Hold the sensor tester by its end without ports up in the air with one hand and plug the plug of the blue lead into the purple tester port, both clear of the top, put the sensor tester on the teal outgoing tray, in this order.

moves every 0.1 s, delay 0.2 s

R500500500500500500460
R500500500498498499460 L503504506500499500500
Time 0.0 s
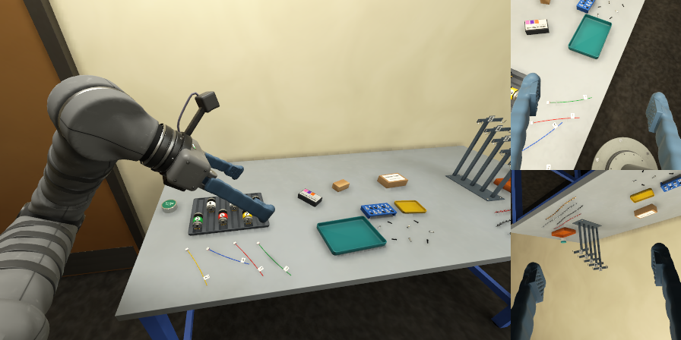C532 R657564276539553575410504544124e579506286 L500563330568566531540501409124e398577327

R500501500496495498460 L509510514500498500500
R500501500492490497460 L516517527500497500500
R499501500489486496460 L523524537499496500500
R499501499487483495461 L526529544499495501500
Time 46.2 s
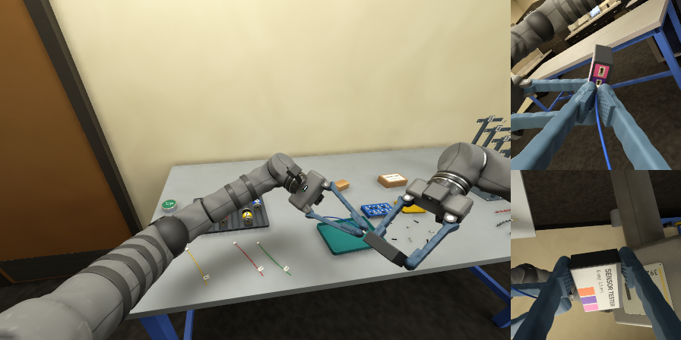C532 R568590314427552455550495414053e636553263 L557582321559508419439570463000e449598333

L501501498495500498500
L502502496492500496500
L503502495492500496500
L503500496
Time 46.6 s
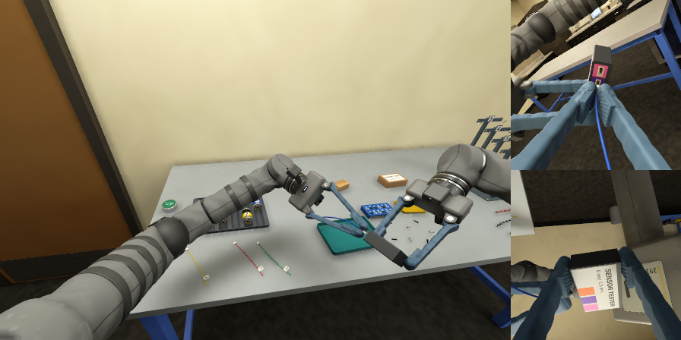C532 R568590314427551455550496414053e636553263 L557583321559505419440570461000e449599333

R500500500 L502500496
L502499496
hold
L502500497
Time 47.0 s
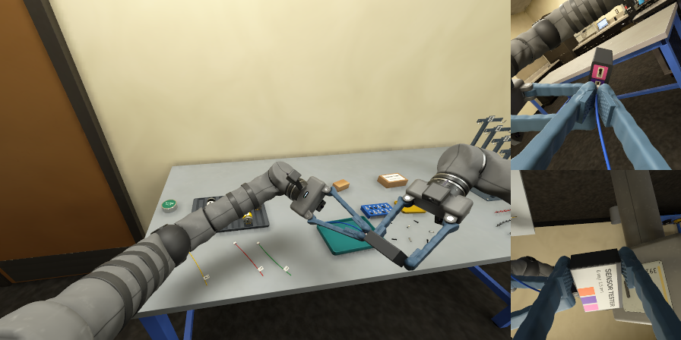C532 R568590314427551455550496414053e636553263 L558583319559499419442569457000e450603330

L502500497499502500500
L502500496499504499500
L501499496498506499500
L501499495498506498500
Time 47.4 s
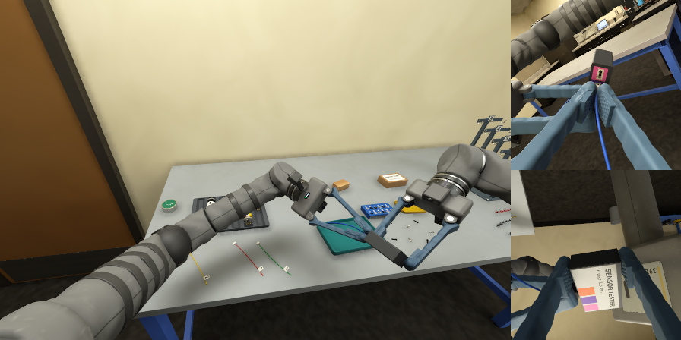C532 R568590314427551454551496414053e636553263 L558583318558498418442569457000e450603330

L501499494498507498500
L502500494498506498500
L502500494499505499500
L502500494
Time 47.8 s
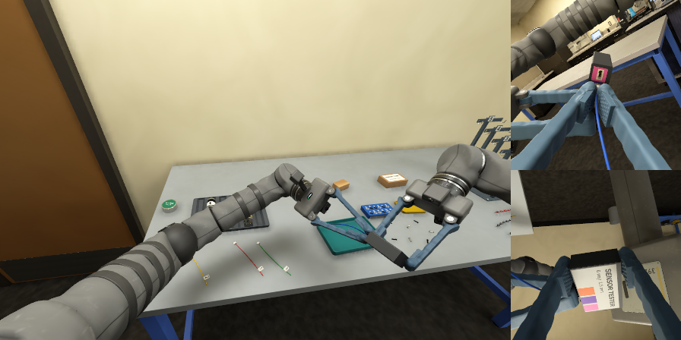C532 R568590314427551454551496414053e636553263 L558583318552495415440569460000e454602330

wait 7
L502500495
L503501495
L503501494
L503501493
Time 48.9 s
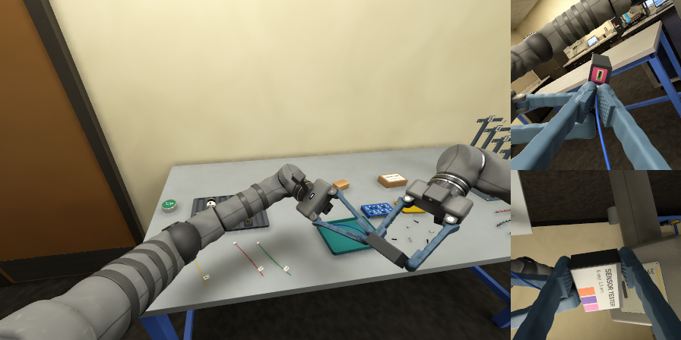C532 R568590314427551454552496415053e636553263 L559583317549494413439569461000e456601331

L503500492
L503500491
L503500491
L504500490
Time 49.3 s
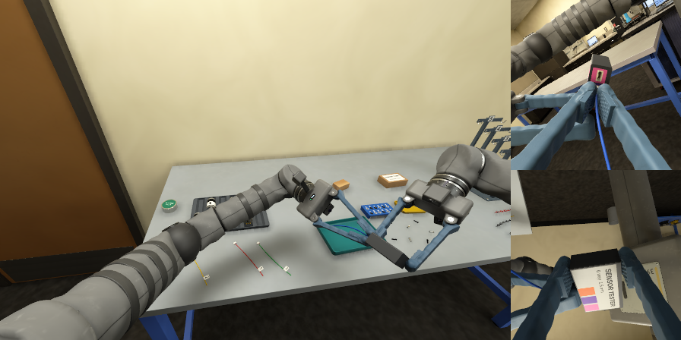C532 R568590314427551453552496415053e636553263 L559583316549494413439569461000e456601330

L504500489
L504500489
hold
hold
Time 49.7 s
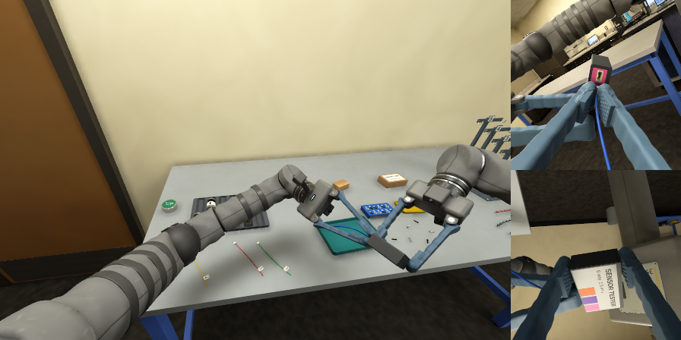C532 R569590313428551453553496415053e636553263 L559583316550494414439569461000e456602330

hold
L503500494500501500507
L502500498
L501500501
L501500503
L500500502
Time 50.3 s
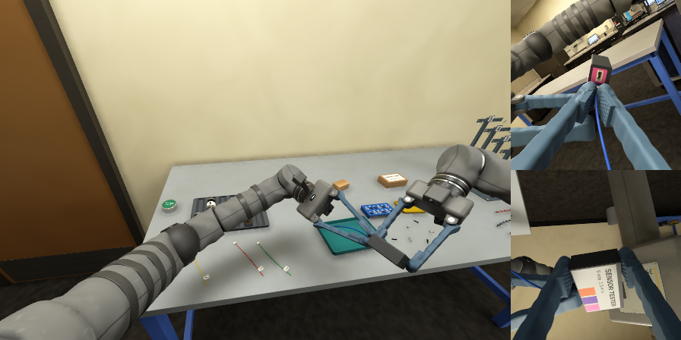C532 R569590313428551453552496415053e636553263 L559582316550495414439569461000e456602330

L500501502
hold
hold
hold
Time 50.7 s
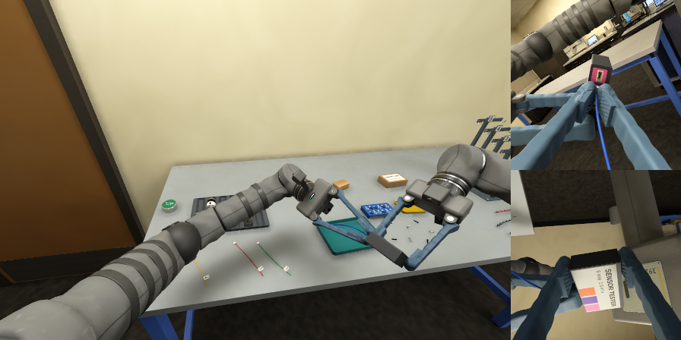C532 R568590314427551454551496414053e636553263 L559582317549494413439569461001e456601331

hold
L500500500499500501500
L500500500497500506500
L499500500496499509500
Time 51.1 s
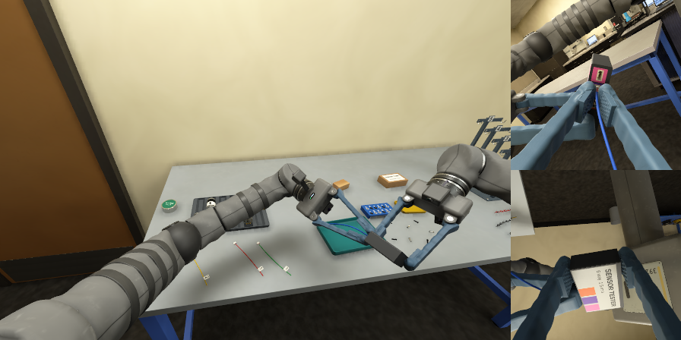C532 R568590314427551454551495414053e636553263 L559583317549495413439569461003e457601331

hold
hold
hold
hold
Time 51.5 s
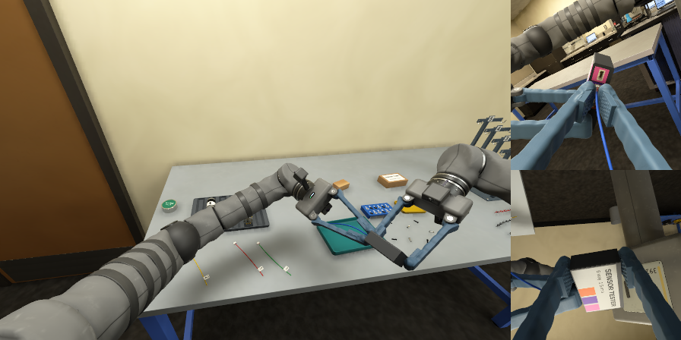C532 R568590314427551455551496414053e636553263 L559583317550495414434563458003e455601331

hold
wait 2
L499500500496500508500
L499500500492500516500
L498500501489501520500
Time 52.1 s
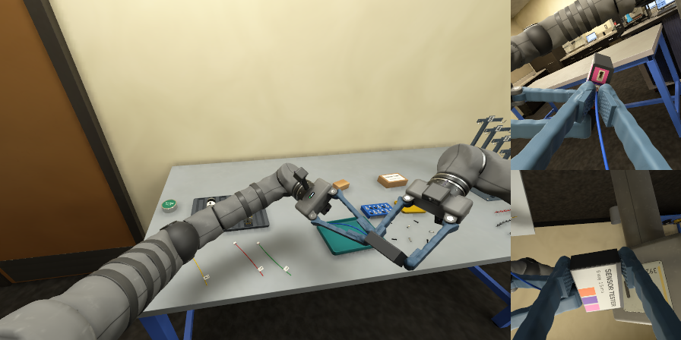C532 R568590314427551455550496414053e636553263 L559583317551495414434563458003e455601331

L499500501488501521500
L499500500488501521500
L499500499488500520500
L499500499488500520500
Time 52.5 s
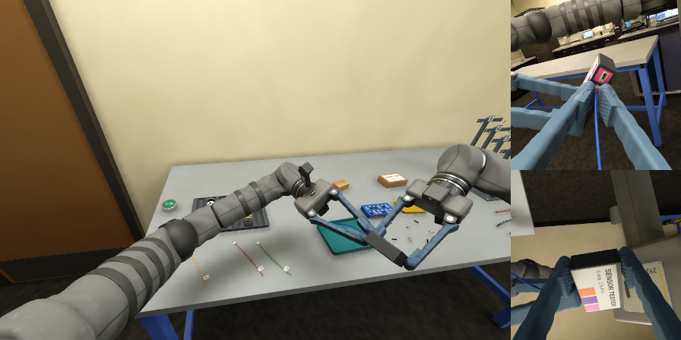C532 R568590314427551455550496414053e636553263 L558583317551497414423543453003e454600332

L499500499488500520500
L500500497489501519500
L501500495490501516500
L502500493494501511500
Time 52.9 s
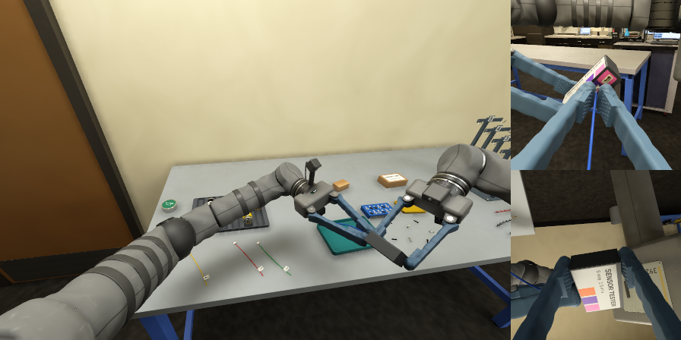C532 R568590314427551455550496414053e636553263 L558583317551497414415516449003e453599332

L502500491
L503500490
L503500489500500500500
L504500489
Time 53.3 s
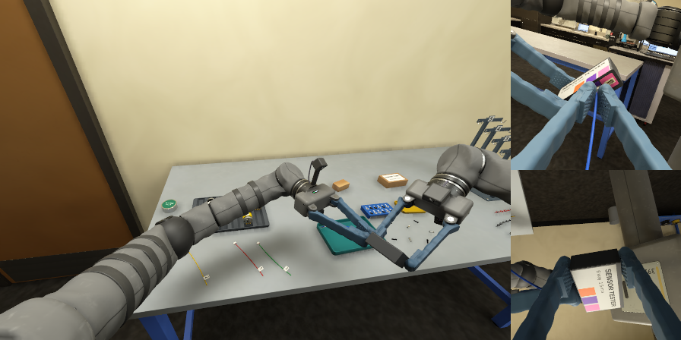C532 R568590314427551454552496414053e636553263 L558583316551497414414498449002e452598333

L504500488
hold
hold
hold
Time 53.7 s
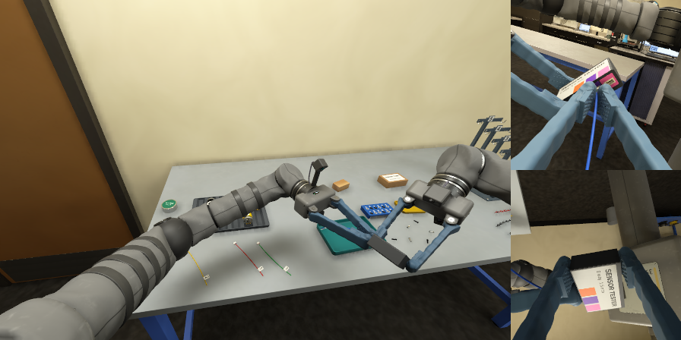C532 R569590313428551453553497415053e636553263 L558583315552497415415498448002e451599332

hold
L503500495500501500508
L502500498
L501500502
L500500505
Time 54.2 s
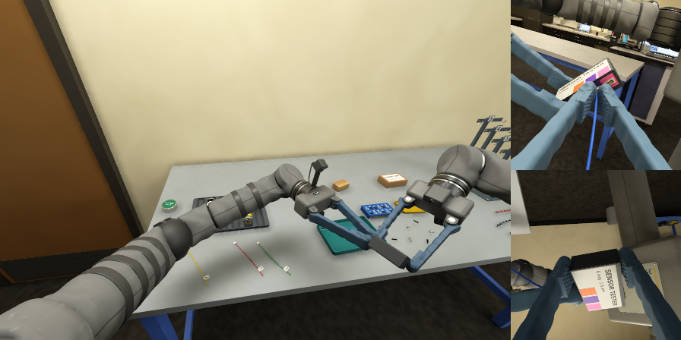C532 R569590313428551453553497415053e636553263 L558583315552497415415498448002e451599332

L499500506
L497498508
L493491514
L488482521
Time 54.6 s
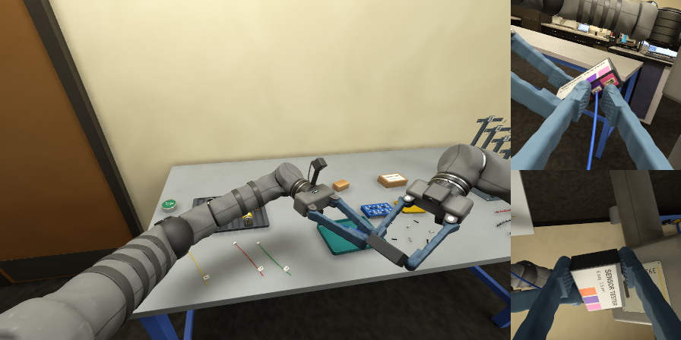C532 R568590314427551454551496414053e636553263 L558583316551497414414497449014e452598333

L485473525
L484468527
L486469523
L489475519
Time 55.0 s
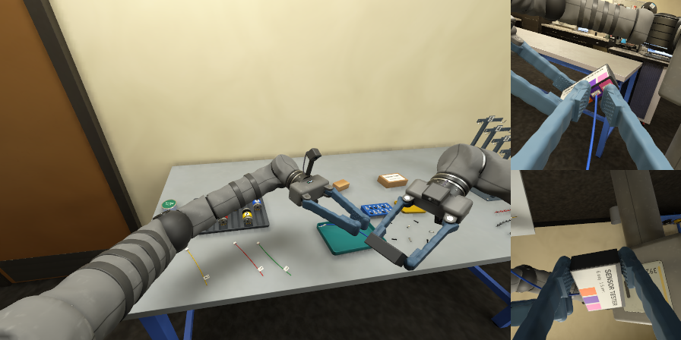C532 R568590315427551455550496414053e636553263 L554578323551497414414498449014e451594335

L494484511
hold
hold
hold
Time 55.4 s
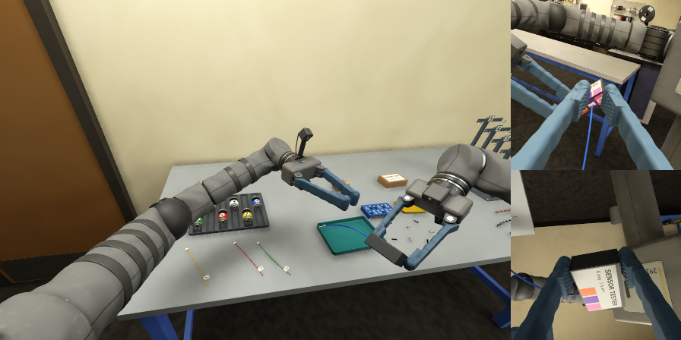C532 R568590314427551455550496414053e636553263 L550569329551498414414498449014e451587337

hold
R502505509501502497500 L500500500500500499540
R505510520503503493500 L500500500500500499540
R509517534505506489500 L500500501500500500540
R511522543506507485500 L500500500500500500540
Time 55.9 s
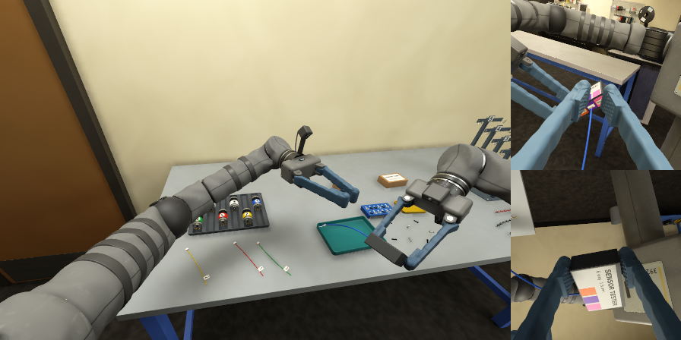C532 R568590315427551455550495413053e636553263 L550568330551497414414498449014e451587337

R513526548507509483500 L500500500500500500540
R513527550508509482500 L500501500500500500533
R514527551508509482500
R514527551508509482500 L500500500
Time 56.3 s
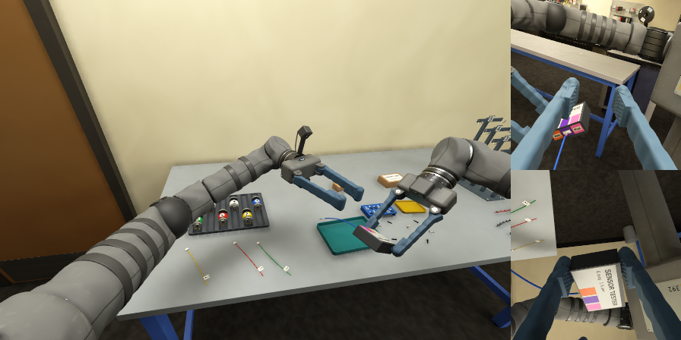C532 R572597328433565464542493410053e631552270 L550568330551497414414498449053e451587337

R514527551508509482500
R514527551508509482500
R515526552509509482500
R515527552508509482500
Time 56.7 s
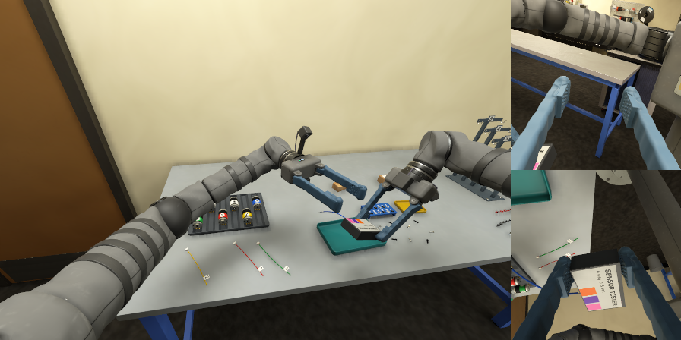C532 R577607345445580476531493405053e623550278 L550568330551497414414498449061e451587337

R514527549508509482500
R513528545507509483500
R510530537507507486500
R508532528505505490500
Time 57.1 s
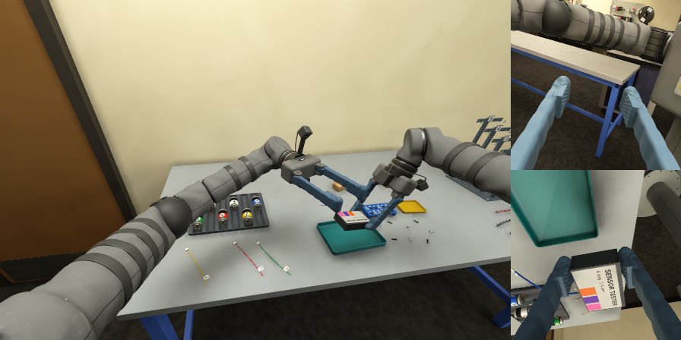C532 R582616363461591488520496402053e612551288 L550568330551497414414498449061e451587337

R505535518504503494500
R502536510502502497500
R501533504
R500526501
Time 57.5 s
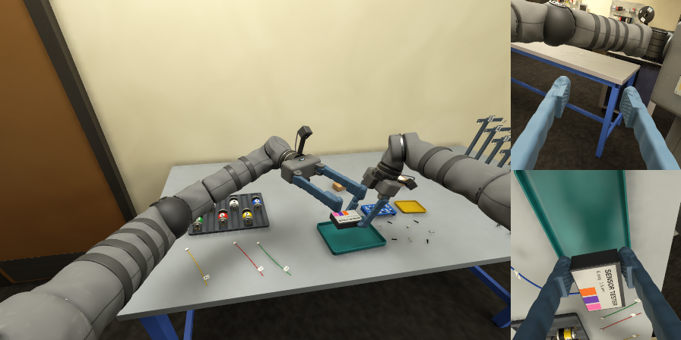C532 R585626373473596495513499401053e604556293 L550568330551497414414498449061e451587337

R500515500
R500507500
hold
hold
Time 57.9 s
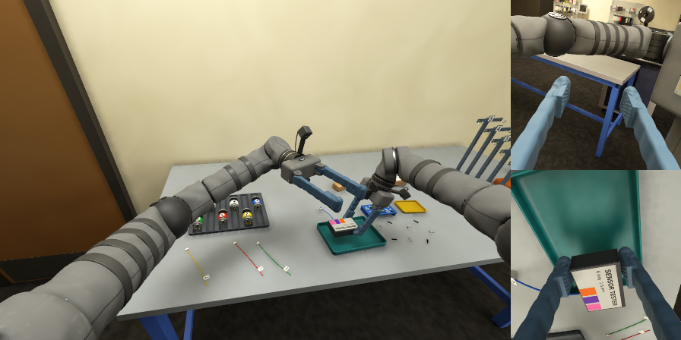C532 R585636374474597496512500401053e602561294 L550568330551497414414498449061e451587337

hold
R501504500
R501508499
R502513499
R502516499
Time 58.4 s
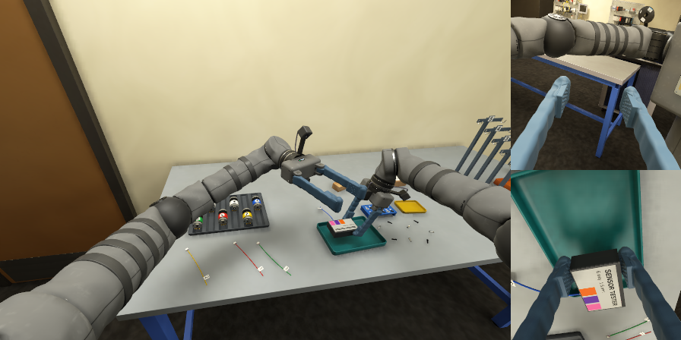C532 R586637374474597497512500401053e602562294 L550568330551497414414498449061e451587337

R502517499
R502516499
R501513499
R501510499
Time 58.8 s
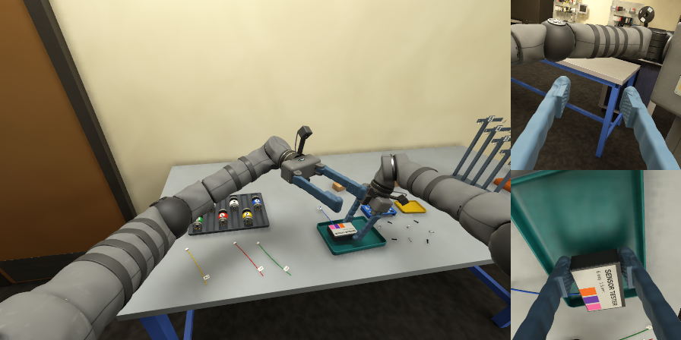C532 R586642374474597496512500401053e602564294 L550568330551497414414498449061e451587337

R500507500
R500504500
R500503500500500499500
hold
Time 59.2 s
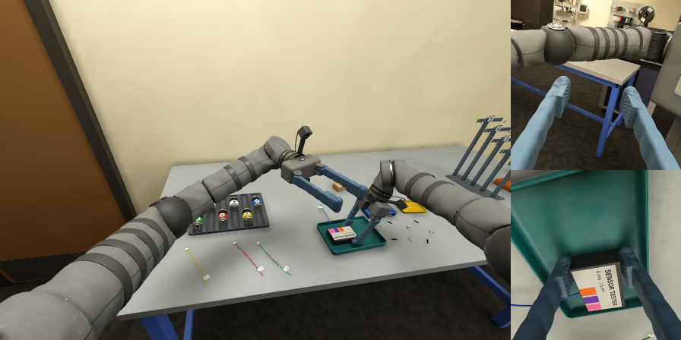C532 R587646374474596497512500401053e602567294 L550568330551497414414498449061e451587337

hold
hold
R500500500500500500500
hold
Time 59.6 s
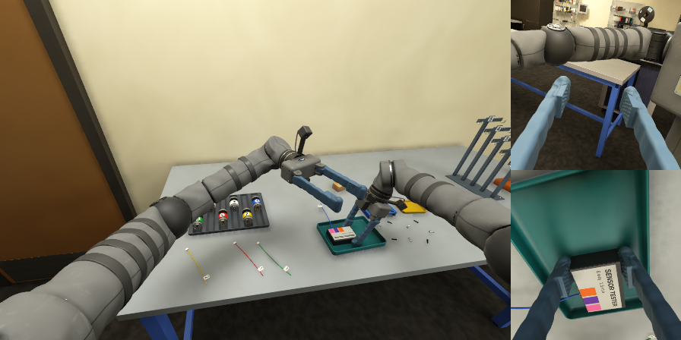C532 R587646374474597497512500401053e602567294 L550568330551497414414498449061e451587337

hold
hold
R500500500500500500515
hold
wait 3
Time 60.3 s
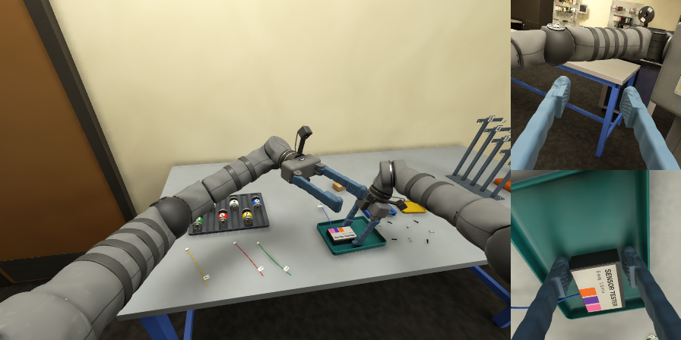C532 R587646374474597497512500401068e602567294 L550568330551497414414498449061e451587337

hold
R500496500
R501491500
R502482500
R502475500
R504467500
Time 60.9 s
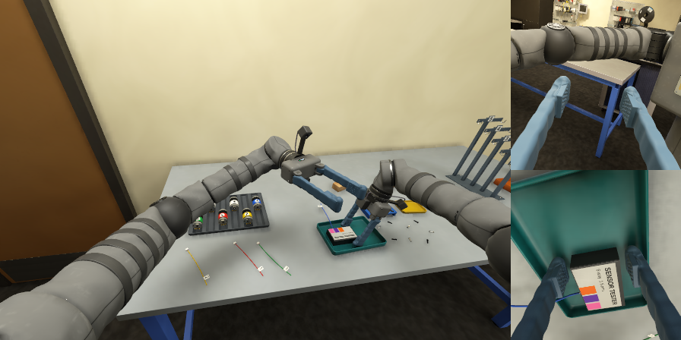C532 R587645374474597497512500401068e602566294 L550568330551497414414498449061e451587337

R507462501
R508459501
R508458501
R507463501
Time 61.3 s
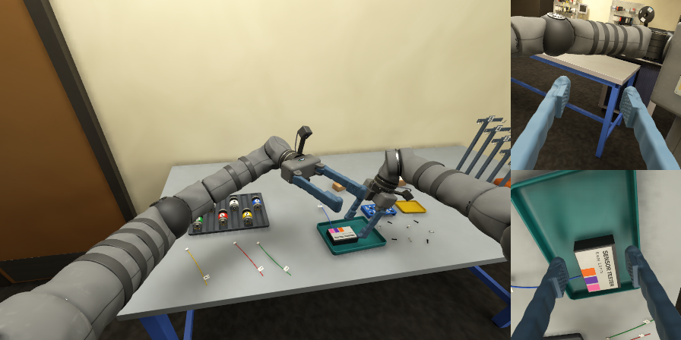C532 R588635374475597497512500401068e604560293 L550568330551497414414498449061e451587337

R506471500
R504483500
R502492500
hold
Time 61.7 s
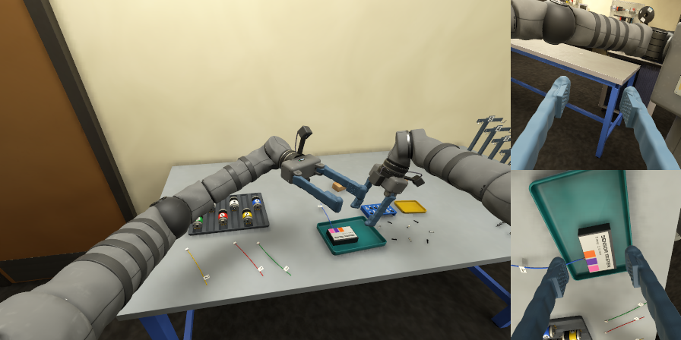C532 R591622374474597497512500401068e604553293 L550568330551497414414498449061e451587337

hold
hold
hold
hold
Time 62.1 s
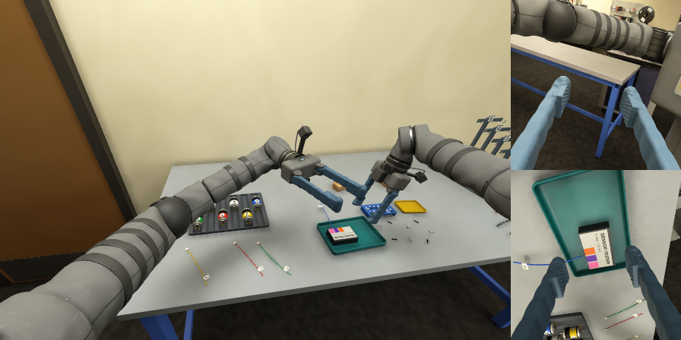C532 R591620374474597497512500401068e604552293 L550568330551497414414498449061e451587337

hold
hold
hold
hold
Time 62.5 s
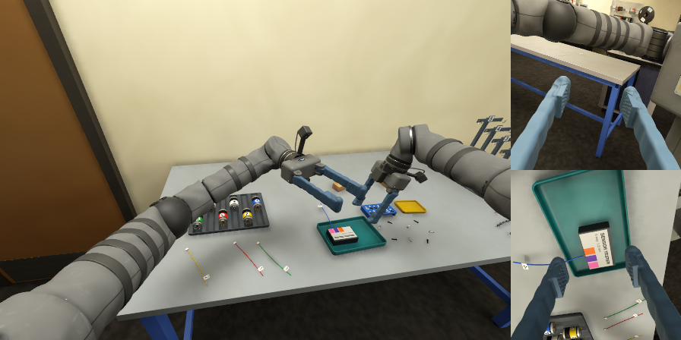C532 R591620374474597497512500401068e604552293 L550568330551497414414498449061e451587337

hold
hold
hold
hold
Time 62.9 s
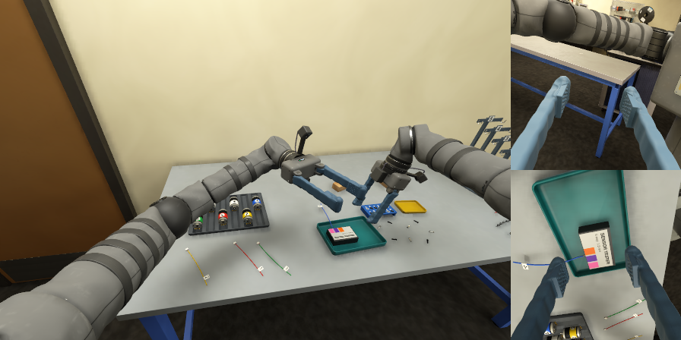C532 R591620374474597497512500401068e604552293 L550568330551497414414498449061e451587337

done
